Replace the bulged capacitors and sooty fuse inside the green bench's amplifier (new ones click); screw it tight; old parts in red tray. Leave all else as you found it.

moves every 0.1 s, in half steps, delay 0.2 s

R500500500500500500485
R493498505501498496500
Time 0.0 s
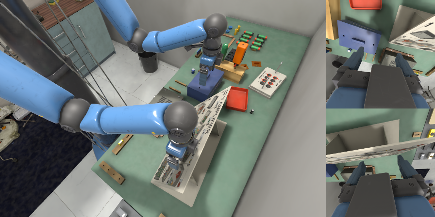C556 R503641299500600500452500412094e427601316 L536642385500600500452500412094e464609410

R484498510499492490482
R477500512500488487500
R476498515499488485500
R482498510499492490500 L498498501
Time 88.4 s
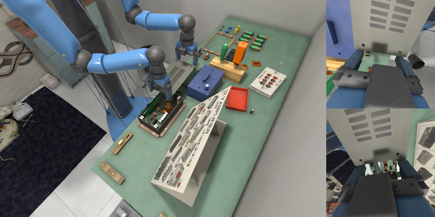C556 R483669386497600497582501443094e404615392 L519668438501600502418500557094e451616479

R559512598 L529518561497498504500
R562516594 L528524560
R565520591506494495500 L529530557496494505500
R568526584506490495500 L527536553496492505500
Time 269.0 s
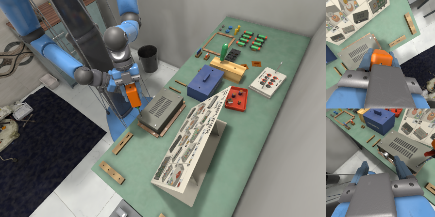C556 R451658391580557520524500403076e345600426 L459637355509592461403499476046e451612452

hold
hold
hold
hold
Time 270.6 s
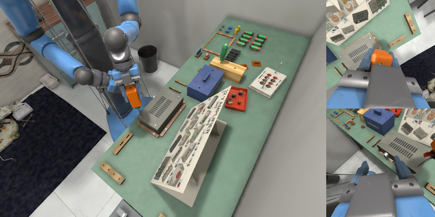C556 R451658391580557520524500403076e345600426 L458637355509592461403500477046e451612452

hold
L501516502
hold
hold
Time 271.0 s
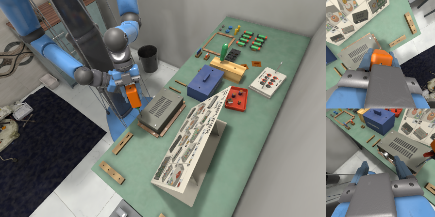C556 R452658391580557520524500403076e345600426 L458638355509592461403500477046e451612452

hold
L500516500
hold
L501518502
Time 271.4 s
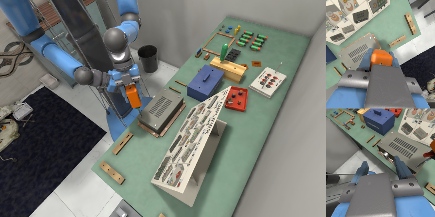C556 R451658391580557520524500403076e345600426 L458638355509592462403500476046e451612452

hold
hold
hold
hold
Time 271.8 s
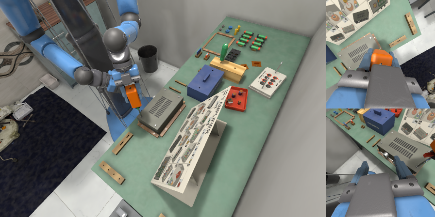C556 R451658391580557520524500403076e345600426 L458638355510592462403500476046e451612452

L501512502
L503506501
L503504501503496501500
L503502501502490499500
L501498502502488499500
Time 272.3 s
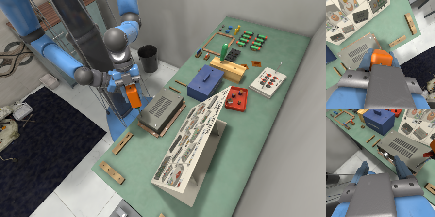C556 R452658391580557520524500403076e345600426 L459638355509592462403499475046e451612452

L501496502500488500500
L501492502500492500500
L501486502
hold
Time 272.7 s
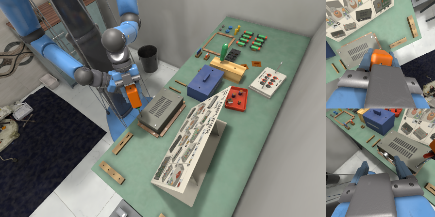C556 R452658391580557520524500403076e345600426 L459637355512592463406499467046e451612451

hold
hold
hold
L500484500500502500500
L504472503
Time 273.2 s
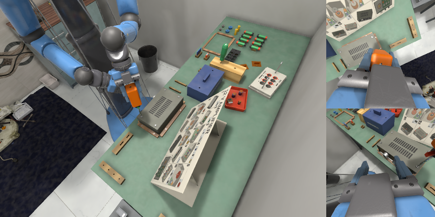C556 R452658391580557520524500403076e345600426 L459636355513592463406500467046e451612451

L525470514499492498500
L548474527498480496500
L564476536495470496500
L575480540495464496500
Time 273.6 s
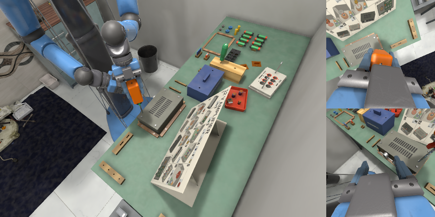C556 R452658391580557520524500403076e345600426 L463631357515592463407500463046e451611450

L579482540496464497500
L580482542498464496500
L581484543498462496500
L583484542496462497500
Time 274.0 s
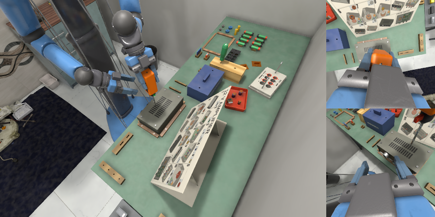C556 R452658391580557520524500403076e345600426 L479627365526590466419501441046e454613454

L584486544496462497500
L587488545496462497500
L587490545495464498500
L587490545496464500500
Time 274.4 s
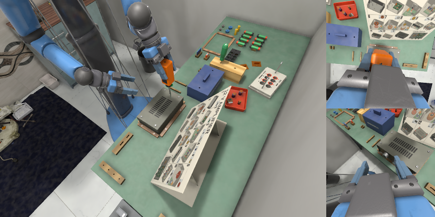C556 R452658391580557520524500403076e345600426 L498624375537589473440500420046e457613457

L585490546497462499500
L585492546497462499500
L586494548496462502500
L586496548496462502500
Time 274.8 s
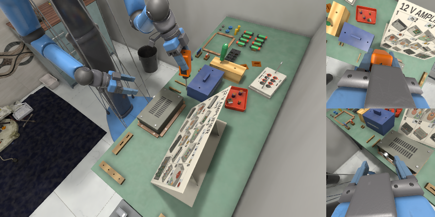C556 R452658391580557520524500403076e345600426 L517623385543588481465498407046e461613457

L584498549498462501500
L583500547498464501500
L581500548498464501500
L580500549498462501500
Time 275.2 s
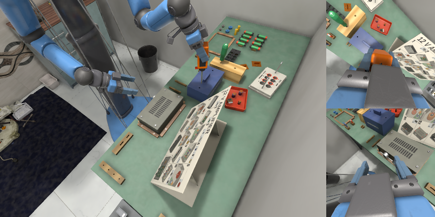C556 R452658391580557520524500403076e345600426 L536623395546589492493495400046e468611456

L577504548499462503500
L575506549497464504500
L575506549497464504500
L571508549499464503500
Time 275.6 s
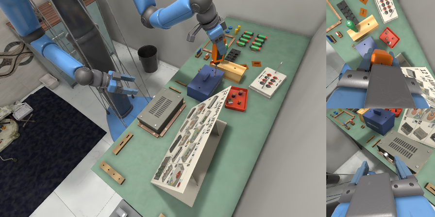C556 R452658391580557520524500403076e345600426 L554624406544590504521494402046e476609454

L568510548502462504500
L564512550500462504500
L562512549500464504500
L559516548502464504500
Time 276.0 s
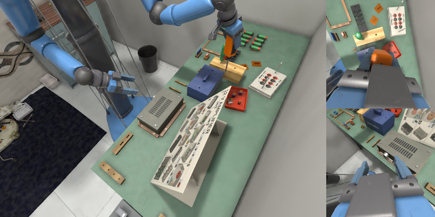C556 R452658391580557520524500403076e345600426 L569627417538591516548495412046e486604452

L554516548502464504500
L549516547502464504500
L539514536502472504500
L526510525501482502500
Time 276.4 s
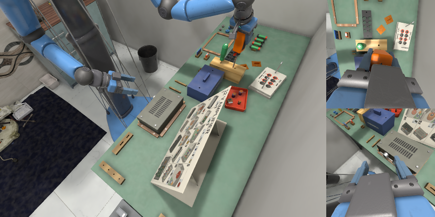C556 R452658391580557520524500403076e345600426 L582631428529592526571498429046e497598452

L511502512500490500500
L502498504
hold
L498496501
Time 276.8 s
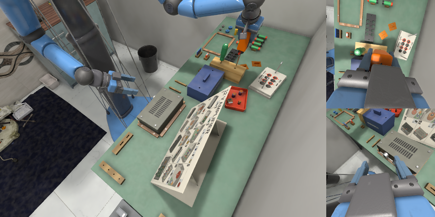C556 R452658391580557520524500403076e345600426 L587633433524592531579500439046e504594452

hold
hold
hold
L498506501501500502500
L496516502
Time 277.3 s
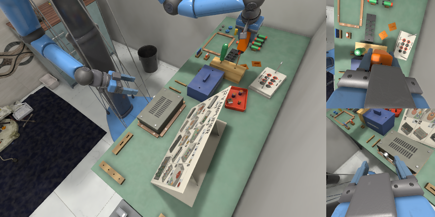C556 R452658391580557520524500403076e345600426 L587633433524592531579499439046e504594452

L496518502
L497516499
L499514498
L498512501
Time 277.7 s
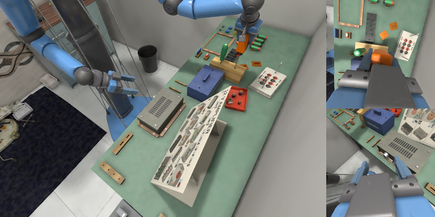C556 R452658391580557520524500403076e345600426 L587637433524592531579500439046e503594452

L498506501
hold
hold
hold
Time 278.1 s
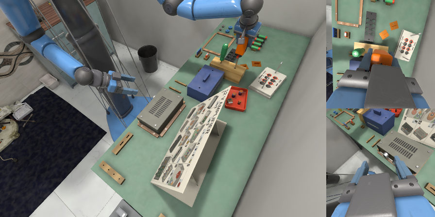C556 R452658391580557520524500403076e345600426 L587639433524592531579500439046e503595452

L500508500
L500522500
L498534501
L498554501500500500500
L501564502
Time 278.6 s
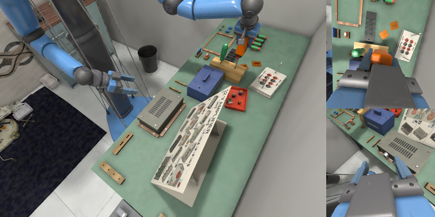C556 R451658391580557520524500403076e345600426 L587640433524592531579500439046e503594452

L503542501
L498526501
L496514502
L496506502
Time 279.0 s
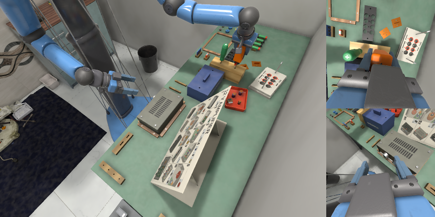C556 R452658391579557520524500403076e345600426 L588652433523592531579501439046e503595452

hold
hold
hold
hold
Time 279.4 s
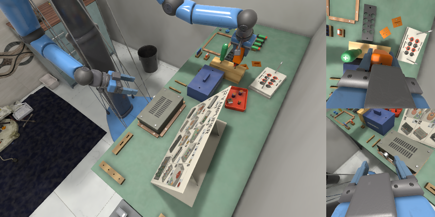C556 R451658391580557520524500403076e345600426 L587653433524592531579500439046e503595452

hold
L498500501502500499516
hold
L499500503
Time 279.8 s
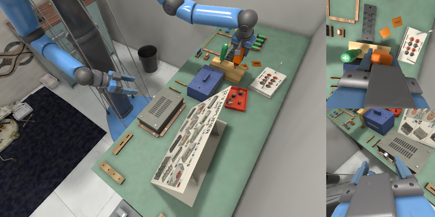C556 R452658391580557520524500403076e345600426 L587654433524592531579500439046e503595452

hold
hold
hold
hold
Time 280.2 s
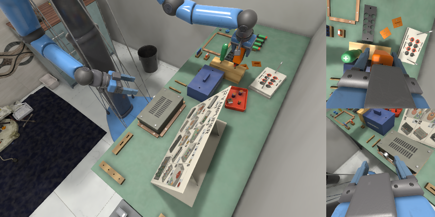C556 R452658391580557520524500403076e345600426 L587654433524592531579500439062e503595452

hold
L500486500
L500472500
L500454500
L500438500
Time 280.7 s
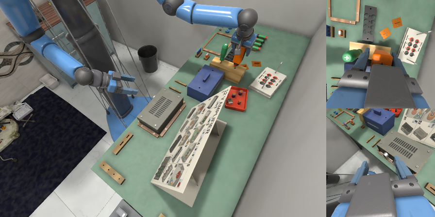C556 R452658391580557520524500403076e345600426 L587652433524592531579501439062e503595452

L500430500
L500432500
L500448500
L500466500
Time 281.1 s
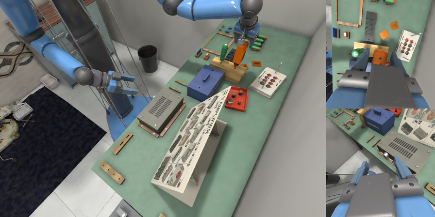C556 R452658391580557520524500403076e345600426 L587637433524592531579500439062e503594452

L500482500
hold
hold
hold
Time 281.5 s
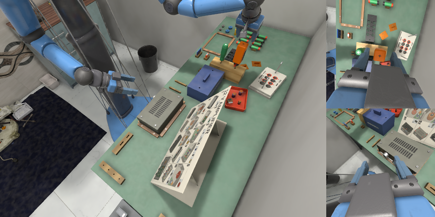C556 R452658391580557520524500403076e345600426 L587632433524592531579500439062e504594452

hold
hold
hold
hold
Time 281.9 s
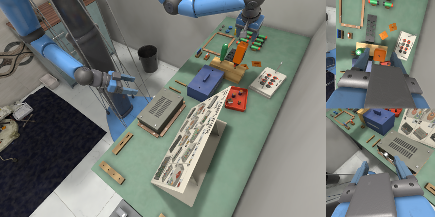C556 R452658391580557520524500403076e345600426 L587632433524592531579501439062e504593451

hold
hold
hold
hold
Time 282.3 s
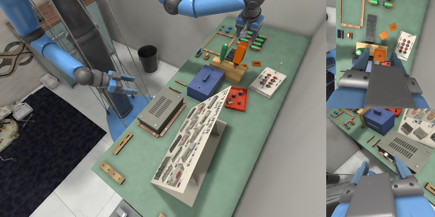C556 R452658391580557520524500403076e345600426 L587632433524592531579501439062e504593451

done
